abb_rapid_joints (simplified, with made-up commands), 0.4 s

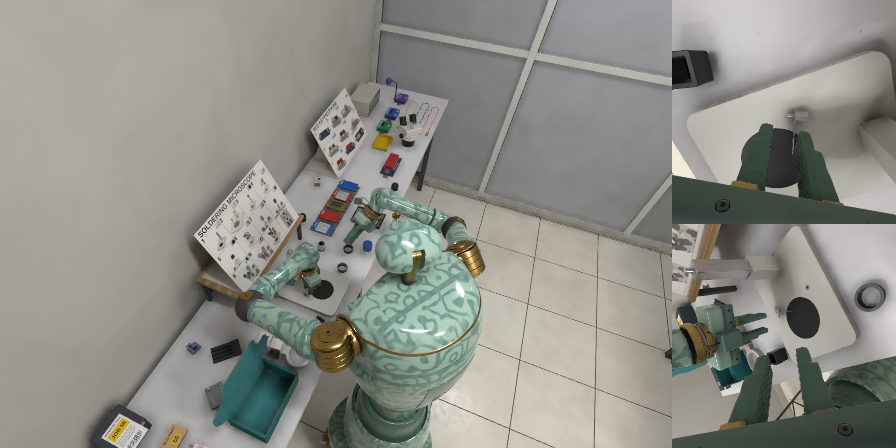R joints 51 43 -42 107 118 -91 -114, 466 -117 217, 2 70 -72, 15 -71 -69, 24. L joints 79 25 -94 97 103 -99 14, 445 86 86, -1 2 -100, 100 -1 -1, 22. Torso joints 341. Base. Camera -325 511 1443, 54 -39 -75, -57 -82 1
T_ROB_R: MoveAbsJ [51.0,42.5,-41.8,106.5,118.0,-91.2,-114.3], v10, fine, tool0;
T_ROB_R: g_MoveTo 24.0;
T_ROB_L: MoveAbsJ [78.8,24.9,-93.7,97.1,102.9,-99.2,13.7], v10, fine, tool0;
T_ROB_L: g_MoveTo 22.2;
Set_torso [340.9];
Set_base [0.0,0.0,0.0];

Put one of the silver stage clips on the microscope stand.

T_ROB_R: MoveAbsJ [49.1,43.0,-38.1,95.0,142.5,-103.1,-139.2], v150, fine, tool0;
T_ROB_L: MoveAbsJ [76.6,17.8,-94.0,88.7,99.9,-95.9,21.0], v150, fine, tool0;
